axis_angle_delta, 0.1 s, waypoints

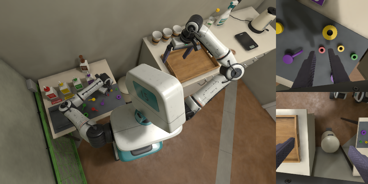R 360 -289 521, 0 0 -100, 0 100 0, 128. L 431 139 59, 0 0 -100, 69 -72 0, 30. Base. Camera -61 159 1231, 34 -22 -91, -29 -95 12

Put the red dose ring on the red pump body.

right position: 0.0 0.0 0.0
left position: 0.1 0.0 -4.0; rotation: 0.50 -0.61 0.62 0.3
base: 0.0 0.0 0.0
